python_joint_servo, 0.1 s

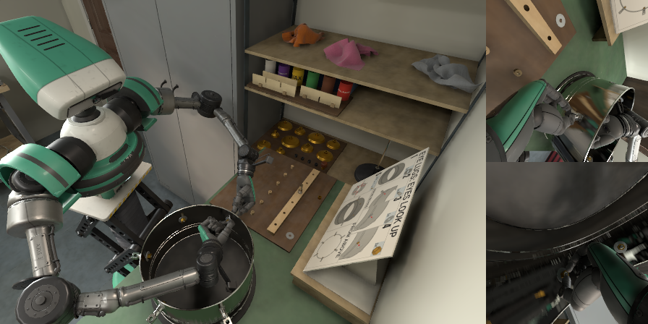R joints 67 48 -77 89 141 -68 150, 460 -27 117, 21 98 -1, -75 16 -64, 2, tips 17 34 106, 18 57 108, 7 45 63, -10 42 56, -22 42 51. L joints 63 51 -75 99 119 -43 84, 472 13 113, -22 -98 0, -49 11 86, 0, tips 16 -39 123, 17 -53 125, 7 -45 63, -10 -43 56, -22 -42 51. Torso joints 345. Base. Camera 664 -488 833, -23 70 -68, 95 32 0
right.servo_j([1.165, 0.834, -1.336, 1.550, 2.457, -1.181, 2.615])
right.gripper.move(0.002)
right.move_thumb(0.017, 0.034, 0.106)
right.move_index(0.018, 0.057, 0.108)
right.move_middle(0.007, 0.045, 0.063)
right.move_ring(-0.010, 0.042, 0.056)
right.move_little(-0.022, 0.042, 0.051)
left.servo_j([1.104, 0.896, -1.308, 1.723, 2.074, -0.748, 1.468])
left.gripper.move(0.000)
left.move_thumb(0.016, -0.039, 0.123)
left.move_index(0.017, -0.053, 0.125)
left.move_middle(0.007, -0.045, 0.063)
left.move_ring(-0.010, -0.043, 0.056)
left.move_little(-0.022, -0.042, 0.051)
torso.move(0.345)
base.move(0.000, 0.000, 0.000)

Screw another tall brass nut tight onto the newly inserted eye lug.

right.servo_j([1.156, 0.802, -1.334, 1.491, 2.518, -1.234, 2.656])
right.gripper.move(0.000)
right.move_thumb(0.018, 0.040, 0.103)
right.move_index(0.020, 0.049, 0.103)
right.move_middle(0.007, 0.044, 0.063)
right.move_ring(-0.010, 0.043, 0.056)
left.servo_j([1.057, 0.911, -1.278, 1.751, 2.066, -0.678, 1.372])
left.move_thumb(0.016, -0.050, 0.119)
left.move_index(0.018, -0.041, 0.120)
left.move_middle(0.007, -0.045, 0.064)
